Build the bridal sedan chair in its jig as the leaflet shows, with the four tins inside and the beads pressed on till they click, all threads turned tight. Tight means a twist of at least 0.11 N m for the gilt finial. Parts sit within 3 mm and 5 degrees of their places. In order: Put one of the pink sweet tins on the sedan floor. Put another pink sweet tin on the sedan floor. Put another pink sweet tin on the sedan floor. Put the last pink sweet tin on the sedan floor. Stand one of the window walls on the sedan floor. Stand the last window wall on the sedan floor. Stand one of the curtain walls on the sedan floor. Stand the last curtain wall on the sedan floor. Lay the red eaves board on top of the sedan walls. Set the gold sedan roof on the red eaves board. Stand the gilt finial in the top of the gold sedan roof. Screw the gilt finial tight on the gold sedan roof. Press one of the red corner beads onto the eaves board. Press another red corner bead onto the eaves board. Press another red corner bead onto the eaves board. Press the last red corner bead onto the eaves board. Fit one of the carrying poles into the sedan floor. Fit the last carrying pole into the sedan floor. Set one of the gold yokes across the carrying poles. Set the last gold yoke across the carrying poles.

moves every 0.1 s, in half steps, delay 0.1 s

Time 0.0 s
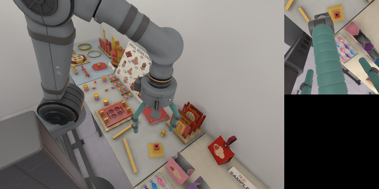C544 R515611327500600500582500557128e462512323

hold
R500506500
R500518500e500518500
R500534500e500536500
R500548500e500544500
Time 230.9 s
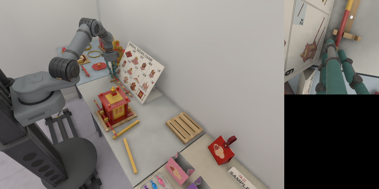C544 R452683492511598484507483402028e432576458

hold
R500500500500500500485
hold
hold
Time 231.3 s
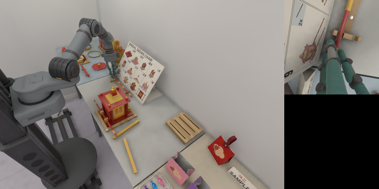C544 R452683492511598484507483402024e432576458

hold
hold
hold
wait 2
R497480497
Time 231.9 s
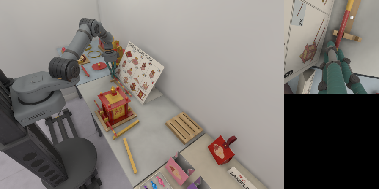C544 R452683492511598484507483402017e432576458

R494462494
R488464487
R483476481
R473486474
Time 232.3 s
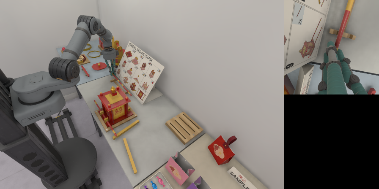C544 R450678491511598484507483402017e431571455

R465490466
R464496464
R467500467
R471506468
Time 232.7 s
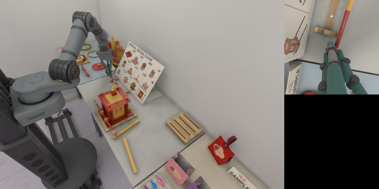C544 R444675484511598484507483402017e427566450

R470510470
R473512475497500501500
R481514481
R491510490
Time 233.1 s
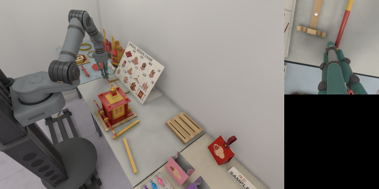C544 R437677478511598484507483402017e424564448

R497504497500500500500
hold
hold
R504500495
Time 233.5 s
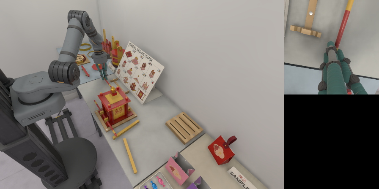C544 R436679476511598483507482402017e424564448

R506500489
R508500488502500501500
R508500488
R509500486
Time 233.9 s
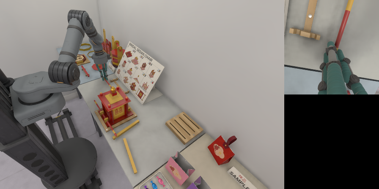C544 R437679475511598484507483402017e425563446

R507500487
R505500493
hold
hold
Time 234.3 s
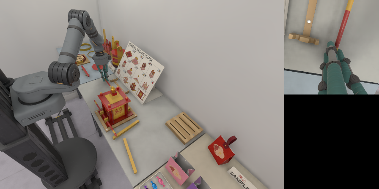C544 R439679472511598484507483402017e426562444

hold
R510500484
R522500468
R527498459
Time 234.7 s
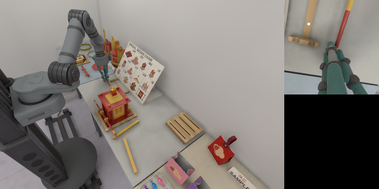C544 R440679470511598484507483402017e426562444

R527498459
R526500463
R525500464498498499500
R525500464
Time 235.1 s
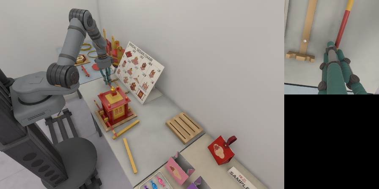C544 R446678462511598484507483402017e430560438

R526500463
R528500457
R533500450
R535500449
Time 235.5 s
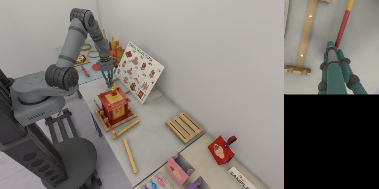C544 R452679453511598484508483402017e434558433

R536500447
R536500447
R535500449
R534500453
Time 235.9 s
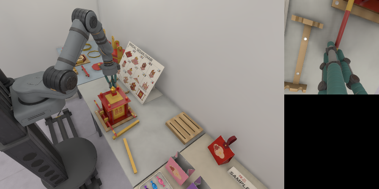C544 R459679442511598484508483402017e439556425

R530500458
R522500468
R514500479
hold
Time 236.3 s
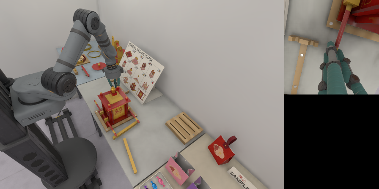C544 R465679434511598484508483402017e443555419

R501500498
R500500500
hold
R500500500500500500511
hold
